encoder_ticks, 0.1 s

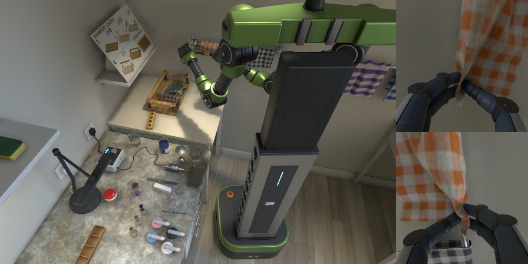R joints -51 37 65 -46 -80 66, 671 188 370, 96 -27 0, 0 0 100, 1, tips 0 -9 143, 12 9 145, -12 9 145. L joints 27 17 96 33 -74 -40, 722 380 370, 96 -27 0, 0 0 -100, 0, tips 0 7 143, 12 -8 146, -12 -8 146. Torso joints 746. Base. Camera -855 403 1219, 68 -2 -73, -2 -100 0
1465,2465,2786,1528,1138,2801,1,0,-9,143,12,9,145,-12,9,145,2355,2247,3137,2418,1202,1588,0,0,7,143,12,-8,146,-12,-8,146,746,0,0,2048

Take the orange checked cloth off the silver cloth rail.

1462,2465,2787,1528,1135,2802,0,0,-4,141,12,5,144,-12,5,144,2356,2246,3138,2417,1199,1588,0,0,3,142,12,-2,144,-12,-1,144,745,0,0,2048
